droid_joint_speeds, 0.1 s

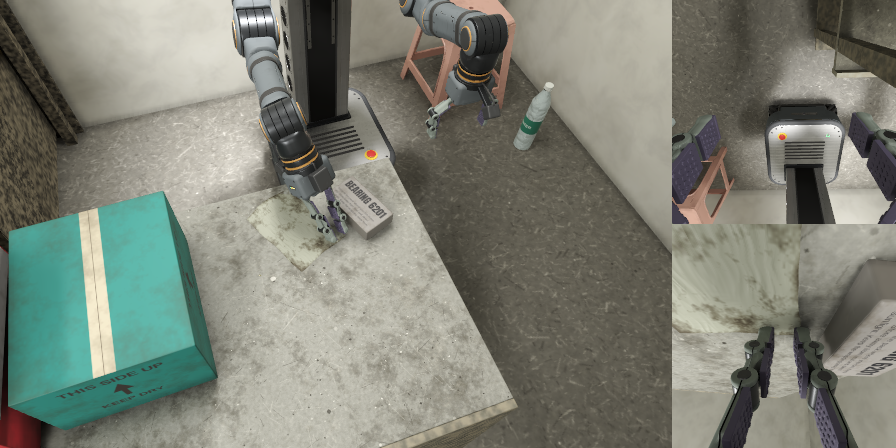R joints 46 7 59 21 -75 -29, 737 -225 803, 49 23 -84, -42 91 0, 17. L joints 45 -16 70 -13 -115 6, 597 96 828, 0 0 -100, 0 -100 0, 106. Torso joints 606. Camera 1212 -388 1590, -52 18 -84, 32 95 1

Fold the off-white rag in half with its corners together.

[0.04, 0.00, -0.10, 0.01, 0.06, -0.03, 0.84, 0.00, 0.00, -0.01, 0.00, 0.00, 0.00, 0.00, 0.000]
